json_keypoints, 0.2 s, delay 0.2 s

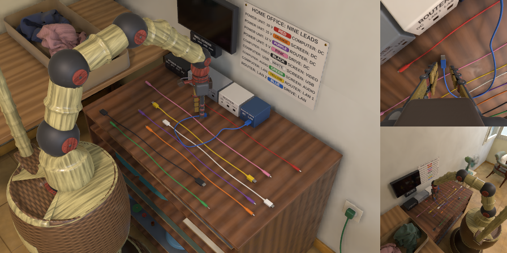R 662 31 735, -1 0 -100, -52 -85 1, 34. Base. Camera -301 -990 2063, 46 53 -71, 73 -68 -2
{"arm": {"points": [663.2, 31.9, 855.2, 676.2, 54.4, 735.0, 648.1, 8.5, 735.4]}, "base": [0.0, 0.0, 0.000]}

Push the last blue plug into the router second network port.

{"arm": {"points": [663.8, 31.8, 841.4, 674.6, 50.6, 721.3, 651.1, 12.1, 721.5]}}
